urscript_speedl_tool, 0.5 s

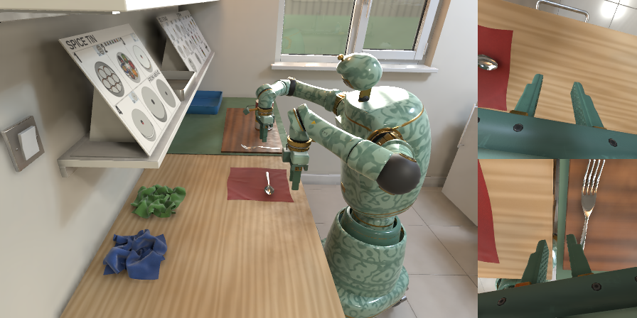R 125 585 1310, 0 100 -1, -25 1 97, 26. L 184 512 812, 0 100 0, -1 0 -100, 40. Base. Camera 676, 1 47 88, 100 -2 0

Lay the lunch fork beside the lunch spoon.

speedl(in_tool([-0.017, 0.090, 0.016, 0.00, 0.00, 0.45]), a=5) # right
rq_move(194) # right
speedl(in_tool([0.000, 0.000, 0.000, 0.00, 0.00, 0.00]), a=5) # left
rq_move(161) # left
set_base([0.000, 0.000, 0.000])
